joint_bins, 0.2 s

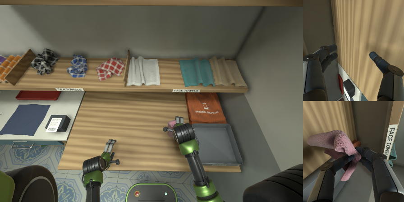R joints -19 -17 124 -8 -92 26, 482 -158 276, 83 -13 -54, 53 -9 84, 0, tips 0 -5 141, 12 10 146, -12 9 146. L joints 15 -33 113 6 -67 -26, 369 241 137, 80 -12 -58, -58 9 -81, 78, tips 0 49 145, 12 -47 146, -12 -47 146. Torso joints 817. Base. Head 0 54. Camera 104 0 1013, 58 0 -81, 0 -100 0

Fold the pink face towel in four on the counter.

128 128 128 128 128 128 0 128 128 128 128 128 128 128 128 128 128 128 128 128 128 128 160 128 128 128 128 128 128 128 128 128 128 128 128 128 128 128
